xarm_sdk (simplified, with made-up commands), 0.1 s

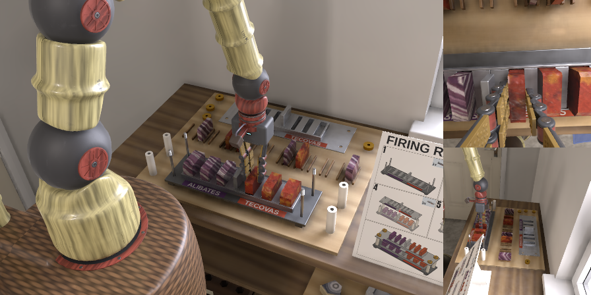R 474 -116 86, 0 0 -100, -4 -100 0, 21. Base. Camera -388 -516 956, 67 38 -63, 44 -90 -8
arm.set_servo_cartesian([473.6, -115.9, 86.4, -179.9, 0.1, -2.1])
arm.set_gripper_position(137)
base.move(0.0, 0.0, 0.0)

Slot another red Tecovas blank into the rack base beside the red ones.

arm.set_servo_cartesian([473.8, -115.4, 79.5, -179.9, 0.1, -2.1])
arm.set_gripper_position(3)
base.move(0.2, -0.1, 0.0)
